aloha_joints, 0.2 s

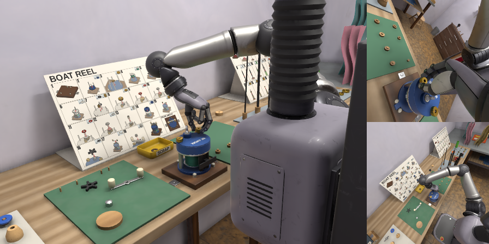R joints 129 36 53 96 -46 -112 -158, 400 -165 113, -1 0 -100, -90 -44 1, 11, tips 12 27 104, 20 50 105, 5 52 106, -8 36 48. Torso joints 597. Base. Camera -158 409 429, 69 -64 -35, -69 -72 -5
[2.254, 0.621, 0.922, 1.684, -0.806, -1.946, -2.758, 0.14, 0.012, 0.027, 0.104, 0.020, 0.050, 0.105, 0.005, 0.052, 0.106, -0.008, 0.036, 0.048, 0.597, 0.000, 0.000, 0.000]

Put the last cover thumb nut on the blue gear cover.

[2.253, 0.624, 0.920, 1.689, -0.808, -1.941, -2.757, 0.00, 0.012, 0.034, 0.102, 0.020, 0.046, 0.104, 0.005, 0.048, 0.104, -0.008, 0.036, 0.048, 0.597, 0.000, 0.000, 0.000]
